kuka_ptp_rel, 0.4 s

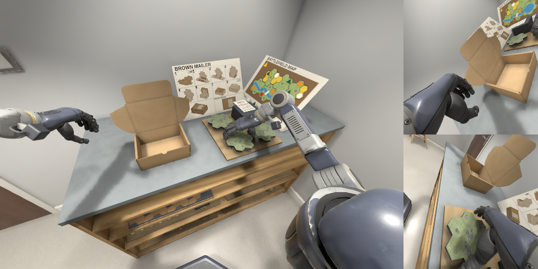R joints 65 65 -59 73 89 -91 -59, 504 -360 896, 0 0 -100, 49 87 0, 96, tips 15 -26 115, 21 121 115, 4 121 116, -13 122 112, -28 115 94. L joints 51 73 -51 95 73 -77 -1, 563 201 1054, 22 -14 -97, -81 53 -26, 28, tips 15 -25 124, 21 -69 125, 4 -68 125, -12 -69 121, -27 -71 109. Torso joints 511. Base. Head -19 43. Camera 112 -28 1378, 69 -24 -68, -33 -94 0

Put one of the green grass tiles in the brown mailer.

R: PTP_REL {A1 0.05, A2 -0.59, A3 -0.21, A4 -0.09, A5 -0.42, A6 0.33, A7 -0.42}
R: SET_thumb({thumb_x -5.3, thumb_y 3.8, thumb_z 3.1})
R: SET_index({index_x 1.1, index_y -3.0, index_z 2.1})
R: SET_middle({middle_x 0.0, middle_y -3.0, middle_z 2.9})
